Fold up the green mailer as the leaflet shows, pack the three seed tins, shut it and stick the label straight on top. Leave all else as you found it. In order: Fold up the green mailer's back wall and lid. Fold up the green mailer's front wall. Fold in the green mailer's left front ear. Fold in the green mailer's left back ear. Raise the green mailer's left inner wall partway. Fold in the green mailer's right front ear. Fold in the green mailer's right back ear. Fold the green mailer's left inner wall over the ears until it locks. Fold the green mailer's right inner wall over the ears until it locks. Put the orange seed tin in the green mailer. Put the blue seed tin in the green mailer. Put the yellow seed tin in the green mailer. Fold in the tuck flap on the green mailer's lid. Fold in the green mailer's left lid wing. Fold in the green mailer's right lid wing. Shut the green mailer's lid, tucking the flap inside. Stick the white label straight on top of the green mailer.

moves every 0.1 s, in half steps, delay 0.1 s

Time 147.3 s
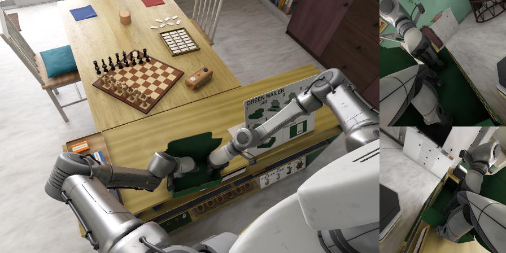C555 R539751365500600500405500469006t516537633i517570634m507547573r489545565e622641390 L506755361497599510409501459051t511496634i516404635m507453579r489456571e432647310

R506500501t499512497i502482495m500501499
Rt499513496i503481494m500501499r500501498
Rt499513496i503479493
Rt499514495i504477492m500500499
Rt499515495i504476492m500500499
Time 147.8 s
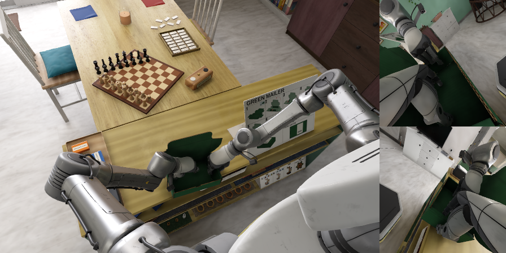C555 R539751365499600500405500469005t517538633i517571635m507548571r489546563e623641389 L506755361497599510409501459051t511495634i516404635m507453579r489456571e432647310

Rt499515494i504475491m500500498r500500499
Rt499513495i502479493m500500499
R501500498t500505499i500492498
R497500496t500499500i499500500m500500501r500500501
R493500497i500501500r500500501
R489500495t500500499i500501500
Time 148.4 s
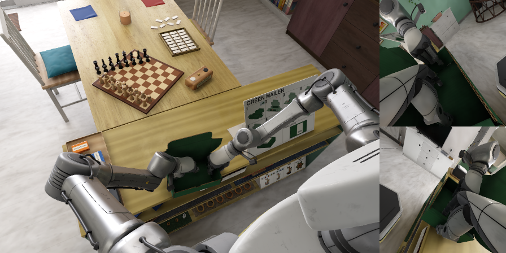C555 R539750365500600500405500469007t516536633i518571635m507548571r489546563e622641389 L506755361497599510409501459051t511496634i516404635m507453579r489456571e432647310

Rt500500499i500501500
Ri500501500
Rt501504499
Rt501505499
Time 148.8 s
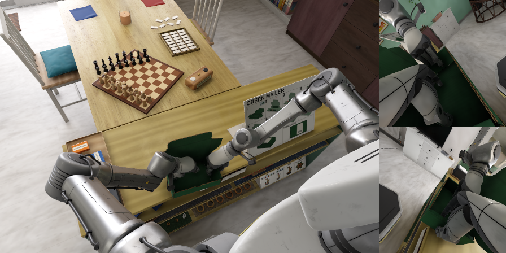C555 R538750364500600500405500469012t516532633i517573635m507548571r489546563e621641390 L506755361497599510409501459051t511496634i516404635m507453579r489456571e432647310

hold
Rt500502500i499498500m500499509r500498508
Rt501513497i501486497m500499507r500498506
Rt502523492i503475492m500500502r500499502
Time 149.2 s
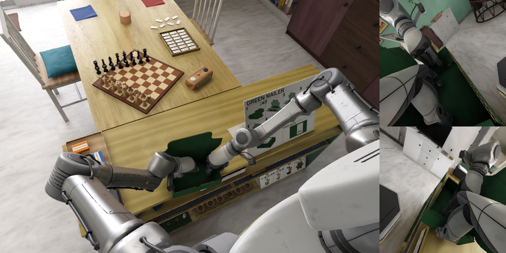C555 R538750364500600500405500469011t516532634i517573635m507547575r489544567e620641390 L506755361497599510409501459051t511496634i516404635m507453579r489456571e432647310

R502502501t503529489i504473489m500500497r500500497
R502502501t503531488i503477491
R504500502t503530488m500500497r500500497
R504500502t503529488m500500497r500501497
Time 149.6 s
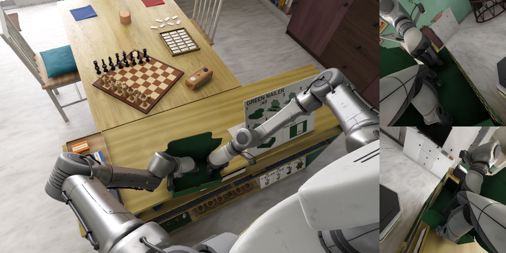C555 R539750365500600500405500469005t516535633i517567634m507547574r489544566e621641390 L506755361497599510409501459051t511496634i516404635m507453579r489456571e432647310

R504502502t502528488i504476490m500500497
R504502502t502527489m500500497r500501497
R505502503t502527489m500500497r500501497
R505502503t502526489m500501497
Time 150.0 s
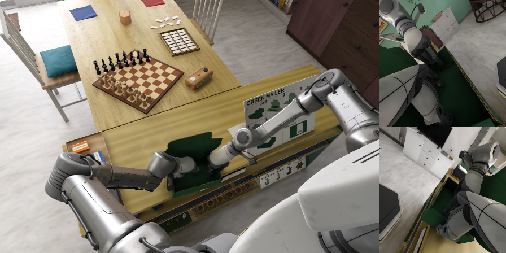C555 R539750365499600500405499468004t516537633i516568634m507547570r489545562e622641389 L506755361497599510409501459051t511496634i516404635m507453579r489456571e432647310

R505502503t502526489i505474489r500501498
R505502503t501525489
Rt501525489
Rt501524489
Rt501524490
Rt501524490
Rt501524490
